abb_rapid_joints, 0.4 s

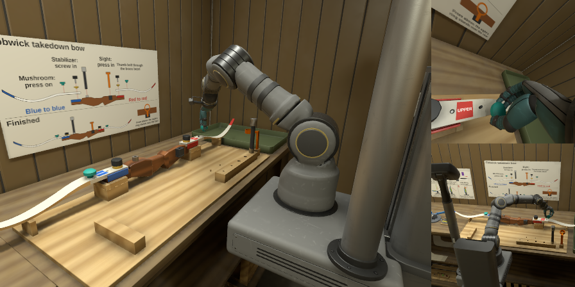R joints -6 52 -57 77 46 37 -5, 565 -300 138, 0 0 -100, 66 -75 0, 23, tips 12 21 105, 21 57 106, 4 57 105. Torso joints 581. Base. Camera -30 577 388, 50 -82 -29, -85 -53 3
MoveAbsJ [-6.4,51.7,-56.6,77.1,46.0,36.6,-5.1], vmax, fine, tool0;
g_MoveTo 23.3;
Set_thumb [12.5,21.1,104.6];
Set_index [20.8,56.6,105.6];
Set_middle [4.1,57.2,105.2];
Set_torso [581.1];
Set_base [0.0,0.0,0.0];

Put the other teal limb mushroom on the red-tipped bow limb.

MoveAbsJ [-4.9,52.1,-53.4,74.2,46.7,36.4,-8.2], vmax, fine, tool0;
g_MoveTo 8.3;
Set_thumb [15.4,48.0,94.8];
Set_index [18.2,41.7,101.0];
Set_middle [4.2,44.0,100.3];
